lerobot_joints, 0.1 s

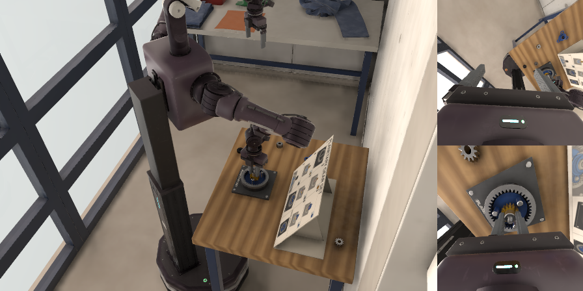R joints 71 53 -123 126 -54 -36 130, 239 -197 71, 0 -1 -100, 40 -92 1, 23. L joints 144 26 -129 98 -75 45 151, 485 162 480, 0 0 -100, 0 -100 0, 110. Torso joints 913. Base. Camera -434 -1274 1428, 31 66 -68, 87 -49 -7
{"right_j1.pos": 71.3, "right_j2.pos": 53.3, "right_j3.pos": -123.4, "right_j4.pos": 125.8, "right_j5.pos": -53.6, "right_j6.pos": -36.2, "right_j7.pos": 130.2, "right_grip.pos": 21, "left_j1.pos": 144.3, "left_j2.pos": 26.4, "left_j3.pos": -128.7, "left_j4.pos": 97.7, "left_j5.pos": -75.2, "left_j6.pos": 45.1, "left_j7.pos": 150.6, "left_grip.pos": 100, "t1.pos": 913.3, "forward.pos": 0.0, "left.pos": 0.0, "turn_left.pos": 0.0}

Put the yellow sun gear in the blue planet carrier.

{"right_j1.pos": 70.9, "right_j2.pos": 53.3, "right_j3.pos": -123.6, "right_j4.pos": 125.6, "right_j5.pos": -53.0, "right_j6.pos": -36.5, "right_j7.pos": 129.8, "right_grip.pos": 12, "left_j1.pos": 144.4, "left_j2.pos": 26.4, "left_j3.pos": -128.7, "left_j4.pos": 97.8, "left_j5.pos": -75.2, "left_j6.pos": 45.1, "left_j7.pos": 150.6, "left_grip.pos": 100, "t1.pos": 913.3, "forward.pos": 0.1, "left.pos": 0.1, "turn_left.pos": 0.0}
